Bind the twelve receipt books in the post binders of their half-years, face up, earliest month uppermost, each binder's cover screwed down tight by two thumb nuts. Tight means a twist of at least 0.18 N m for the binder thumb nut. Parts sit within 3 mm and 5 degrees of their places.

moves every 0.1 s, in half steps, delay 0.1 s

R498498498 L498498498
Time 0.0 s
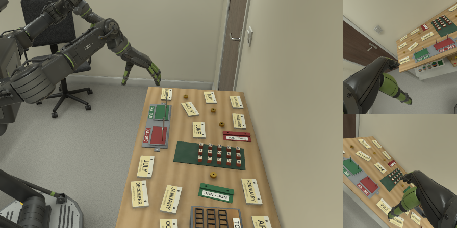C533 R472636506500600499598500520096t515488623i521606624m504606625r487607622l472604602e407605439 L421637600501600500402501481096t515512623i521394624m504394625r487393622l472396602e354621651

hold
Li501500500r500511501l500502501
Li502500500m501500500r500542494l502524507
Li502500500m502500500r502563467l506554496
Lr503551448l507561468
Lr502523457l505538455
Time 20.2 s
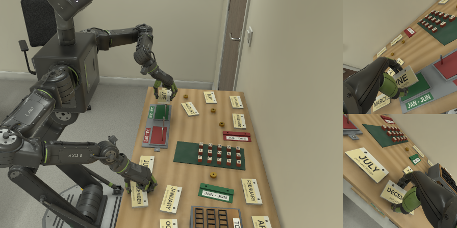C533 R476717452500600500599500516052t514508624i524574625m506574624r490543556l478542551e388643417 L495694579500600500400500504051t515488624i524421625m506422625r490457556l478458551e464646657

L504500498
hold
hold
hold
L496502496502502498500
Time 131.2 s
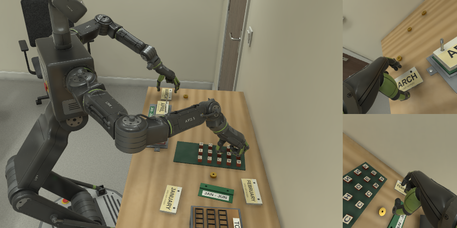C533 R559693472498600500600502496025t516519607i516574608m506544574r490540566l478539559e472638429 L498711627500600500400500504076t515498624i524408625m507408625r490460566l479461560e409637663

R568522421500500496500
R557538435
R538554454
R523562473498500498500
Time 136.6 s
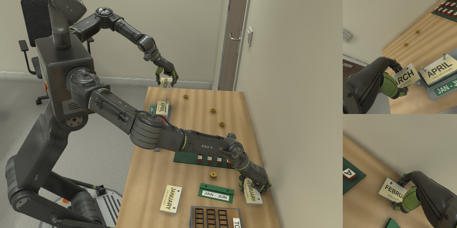C533 R577717456500600500600500498051t515512624i524578625m506579625r490541557l479541552e483643439 L495691607500600500400500505051t515486624i524419625m506419625r490459557l479460552e414627660

Rr499501499l500501499 L487502389r500499499l500499499e566494453
L487508401e560496453
R496502500 L489512430e544502462
L492514458
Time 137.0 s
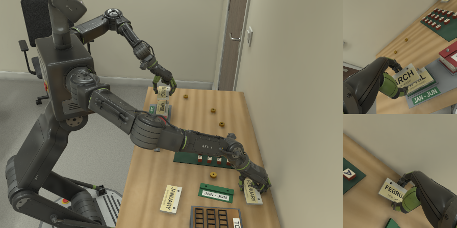C533 R577717456500600500600500498051t515512624i524578625m506579625r490542556l478542551e483642439 L493692584500600500400500505051t515486624i524420625m506419625r490458556l478458551e427626650

R496500500 L495510484
L498502496
hold
hold
L496502498504502498500
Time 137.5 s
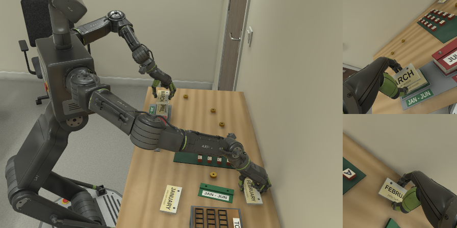C533 R577717456500600500600500498051t515512624i524578625m506579625r490542556l478542551e483643439 L492694580500600500400500505051t515486624i524420625m506419625r490458556l478458551e430627647

L494508496506502496500
L494514496
L496516500
L498510502
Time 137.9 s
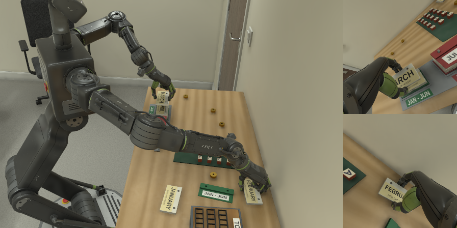C533 R577717456500600500600500498051t515512624i524578625m507579625r490542556l478542551e483643439 L492695580502600503400501506051t515486624i524420625m506419625r490458556l478458551e431628647

hold
L498498500
hold
L496500500
L498510502
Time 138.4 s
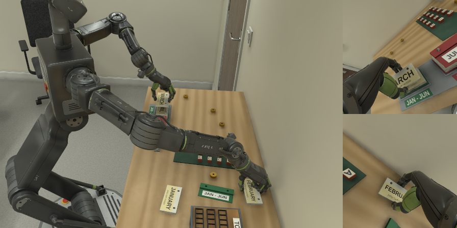C533 R577717456500600500600500498051t515512624i524578625m507579625r490542556l478542551e483643439 L492697580501600503400501506051t515486624i524420625m506419625r490458556l478458551e432629647

L498524502
L498536500
L496542500
L498534500
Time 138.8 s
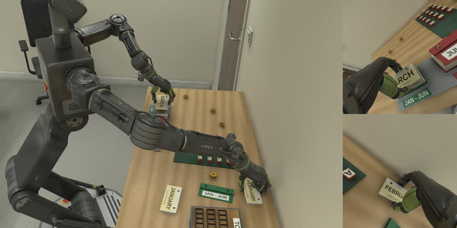C533 R577717456500600500600500498051t515512624i524578625m507579625r490542556l478542551e483643439 L492702580501600503400501506051t515486624i524420625m506419625r490458556l478458551e432633646

L498522500e504510498
L498508500
hold
hold
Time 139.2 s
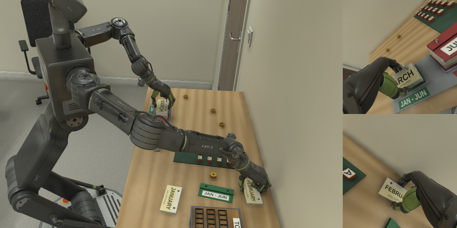C533 R577717456500600500600500498051t515512624i524578625m507579625r490542556l478542551e483643439 L492707580502600502400502506051t515486624i524420625m506420625r490458556l478458551e433636646

R496484500 Lt500493500i500504500m500504500
R496464500 Lt500501500i500501500m500501500
R496434504 L496498500t500502500i500498500m500498500
R490412510 L496494502t500503500i500495500m500495500
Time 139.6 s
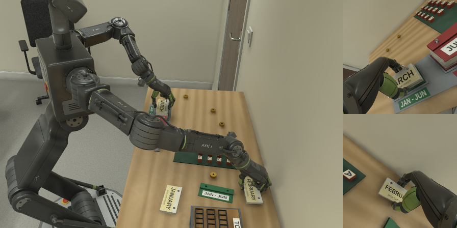C533 R577714456500600500600500498051t515512624i524578625m507579625r490542556l478542551e482642438 L492707580502600503400501506053t515487624i524420625m506420625r490458556l478458551e433636646

R481400527 L496482502t500509500i500489500m500489500r500501502l500501501
R468406544 L494466504i500492500m500492500r500503503l500502505
R453428566 L487440519500496500500r500502506l500501504
R442450585500502502500 L480422539500490500500r500501504l501502504e465448526
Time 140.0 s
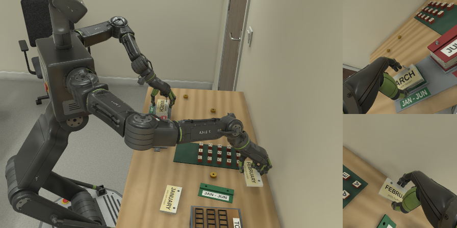C533 R573695461501600500600499497051t515512624i524578625m507579625r490542556l478542551e478638434 L492704580501600503400501506070t515495624i524410625m506410625r490459558l478460552e432634647

R435472599t502516498r500501500 L465428566500484500500r500500503l501501504e444452541
R431488605 L452446586500480500500r500500502l501501504e425468554
R427498608 L445468603498478500500r500500502e409486559
R427498606 L443480611498476500500r500500502e400492553
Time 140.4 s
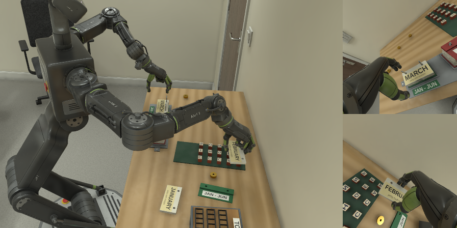C533 R561689480501600500600499496051t515513624i524578625m507579625r490542556l478542551e477637433 L485690593501600503400502495073t515497624i524410625m506410625r490460563l479461558e420625655

R427500606e527488527 L441488613498474502500r500500502
R429498604e534484532 L441488611500474502500r500500502
R429498604e542482546 L441488611500474500500
R427500604500502502500 L441488611498474500500
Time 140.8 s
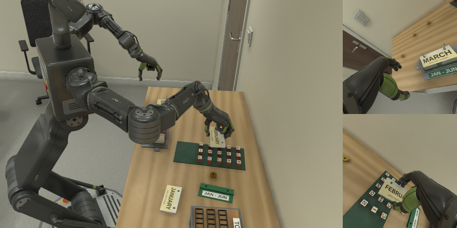C533 R546689503501600500600499496051t515513624i524579625m507579625r490543556l478542551e482635438 L473687617501600501403501477073t515497624i524410625m506410625r490460565l479461559e397624666

R427498606 L443488607498474500500
R429496606 L447490599500478502500
R429498604 L461492572500484502500
R429498604e551486600 L476494545500488500500
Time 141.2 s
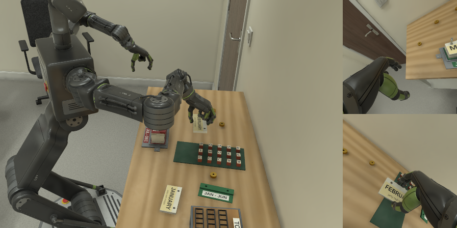C533 R531689525501600500600499495051t515513624i524579625m507579625r490543556l478542551e493632451 L461685639501600500409501459073t515497624i524410625m506410625r490460566l479461559e373629670

R429500604500500502500e545484610 L489496521
R431500601e536486620
R429500602500502502500e528496625
R429496602e518496627
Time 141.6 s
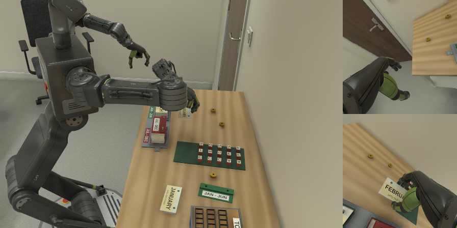C533 R516689548500600499600499495051t515513624i524579625m507579625r490543556l478542551e502630474 L458684646500600500411500454073t515497624i524410625m506410625r490460566l479461559e367631670

R429498600e506498630
R433502597e496500624
R436506589
R446510577502500500500
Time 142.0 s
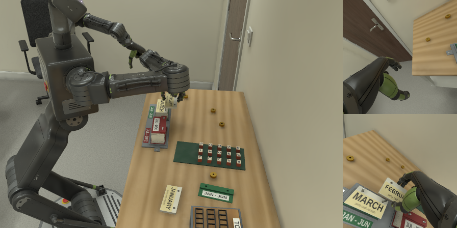C533 R502689570500600499600500494051t515513624i524579625m507579625r490543556l478542551e504629502 L458684646500600500411500454073t515497624i524410625m506410625r490460566l479461559e367631670

R462516552
R479520527
R492514508
hold
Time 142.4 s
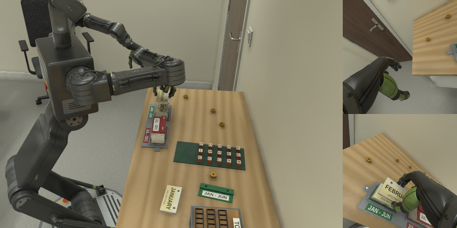C533 R493693583500600500600500494051t515513624i524579625m507579625r490543556l478542551e501632517 L458684646500600500411500454073t515497624i524410625m506410625r490460566l479461559e368631670

hold
hold
hold
hold
R500498496
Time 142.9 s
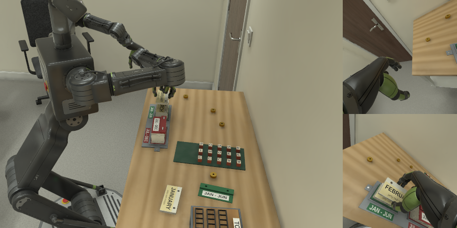C533 R493693583500600500600500494051t515513624i524579625m507579625r490543556l478542551e501633517 L458684646501600500411500455073t515497624i524410625m506410625r490460566l479461559e368631670

R502498492 L500498496
hold
Rt500516498m500493498 L500496496
L500496496
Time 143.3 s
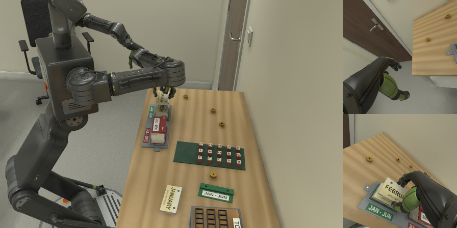C533 R493694582500600500600500494051t515513624i524579625m507579625r490543556l478542551e502633517 L458684646500600500411500454073t515497624i524410625m506410625r490460566l479461559e368631670

hold
R498500498
R498504500496500500500
R498510500
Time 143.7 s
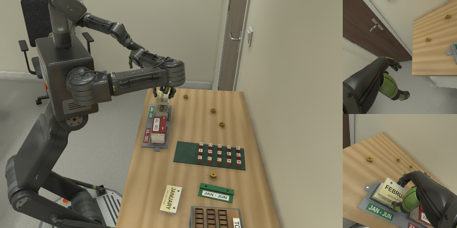C533 R493694582500600500600500494051t514513624i524579625m507579625r490543556l478542551e501633517 L459684646500600500411500454073t515497624i524410625m506410625r490460566l479461559e368630670

R500514498
R500516498
hold
R498502496498500500500
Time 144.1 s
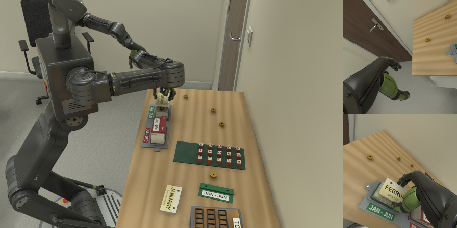C533 R493697583500600498600500494051t514513624i524579625m507579625r490543556l478542551e501635518 L459684646500600500411500454073t515497624i524410625m506410625r490460566l479461559e368630670

hold
hold
R500506498
R500518498
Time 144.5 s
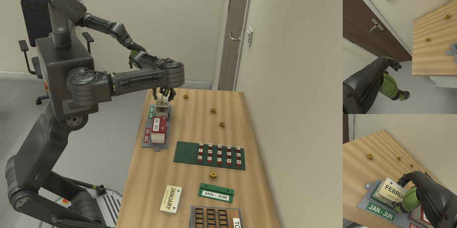C533 R493697583500600497600500494051t514513624i524579625m507579625r490543556l478542551e501635518 L459684646500600500411500455073t515497624i524410625m506410625r490460566l479461559e368630670

R498528498e498512506
R498532498e498512506
R500526498 Le500494500
R500514496
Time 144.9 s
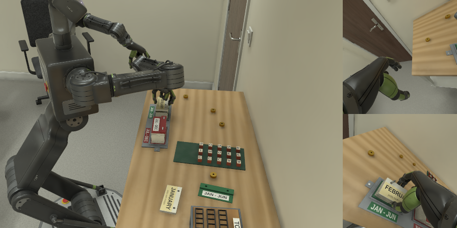C533 R493704583500600497600500494051t514513624i524579625m507579625r490543556l478542551e501637519 L459684646500600500411500454073t515497624i524410625m506410625r490460566l479461559e368631670

R500506496t502516498m499493498
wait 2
R500502496t501512499i499495500m500495499
R500500496t500504500i500498500m500498500
Rt500499500i500501500m500501500
R500496496t500497500i500503500m500503500
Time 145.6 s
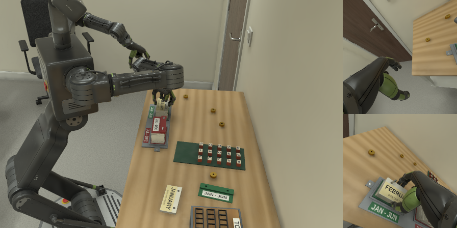C533 R493705583500600497600500494053t514512624i524579625m506579625r490543556l478542551e501638520 L459684646500600500411500454073t515497624i524410625m506410625r490460566l479461559e368630670

R498484496t500495500i500505500m500505500
R500466492t500488500i500513500m500513500r500499502l500498504
R501442470502502500500t500491500i500511500m500510501r500498506l500499503
R503426444t501495500r500498506l501498506e508432450
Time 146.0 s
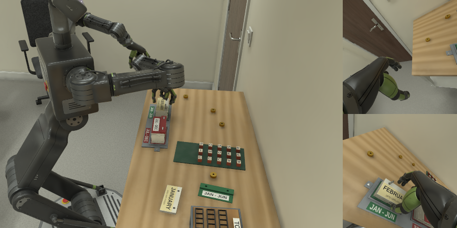C533 R493700582500600497600500494071t514503624i524589626m506589625r490542558l478540553e501636519 L459684646500600500411500455073t515497624i524410625m506410625r490460566l479461559e368630670

R508438414500502500500r500500502l501500503e510432423
R509458389500504500500r500500502l500500503e511460399
R510480373500504500500r500500502l500500502e508486381
R512492369500504500500e500498374
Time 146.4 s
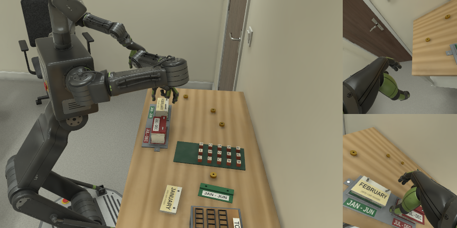C533 R495689562500600499600499492077t515501624i524592625m506592625r490541562l478540557e503625503 L459684646501600500411500455073t515497624i524410625m506410625r490460566l479461559e368630670

R510498369500504500500r500500502e489506366
R514498371498504500500r500500502l501500501e477508355
R532498380498504500500e459510354
R551498391500504500500
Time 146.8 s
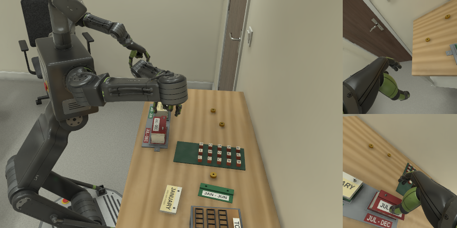C533 R498689535500600499599499489077t515501624i524592625m506592625r490541565l479540559e501626473 L459684646500600500411500455073t515497624i524410625m506410625r490460566l479461559e368630670

R559498387500504500500
R558498373500504500500
R545498356500504500500
R526498343500504500500
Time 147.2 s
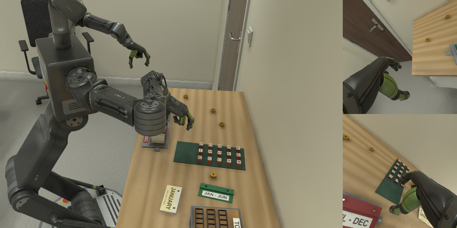C533 R510689510500600499599500487077t515501624i524593625m506592625r490541565l479540559e485632441 L459684645501600500411500455073t515497624i524410625m506410625r490460566l479461559e368630670

R504496342500504498500
R487496346500504498500
R469498359500504498500
R460500372500506498500e333552480
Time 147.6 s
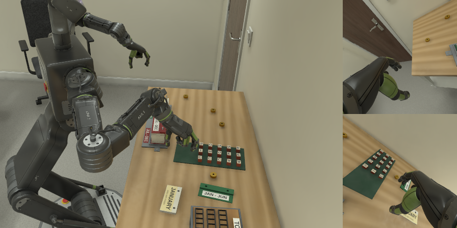C533 R510689477500600500599500484077t515501624i524593625m506592625r490541565l479540559e449646418 L459684645501600500411501454073t515497624i524410625m506410625r490460566l479461559e368630670

R466506384e362542501
R481518395500504500500e390526507
R494538410e422514510
R502556424498502500500e450512510
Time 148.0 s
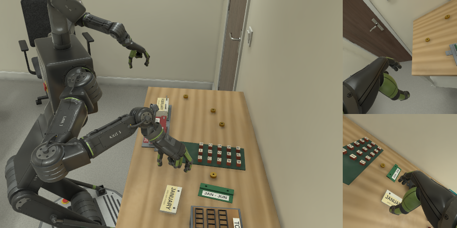C533 R504692453500600500598500481077t515501624i524593625m506592625r490541565l479540559e418654416 L458684645501600500411501454073t515497624i524410625m506410625r490460566l479461559e368630670

R504568450498502500500e468512508
R501572472e484512507
R499560488e492512504
R500544496
